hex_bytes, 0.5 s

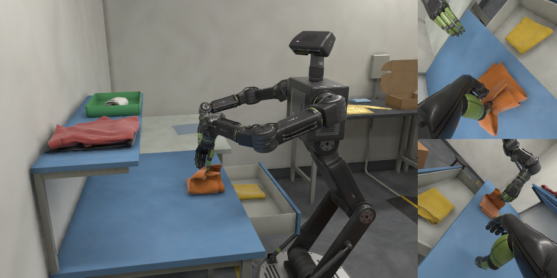R -24 661 1853, -12 98 -18, 13 -17 -98, 67, tips 15 6 124, 21 88 125, 4 88 125, -13 88 122, -27 89 109. L -17 648 1517, -9 91 -41, 20 -39 -90, 2, tips 15 -42 122, 20 -59 125, 4 -59 124, -12 -56 122, -28 -58 109. Base. Camera 1574, 0 31 95, 100 1 0

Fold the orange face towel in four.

8008008008008008004D08008008008008008008008008008008008008008008008475C384A52F817814FEC8008008008048077F4800800800800800800800800800800800800
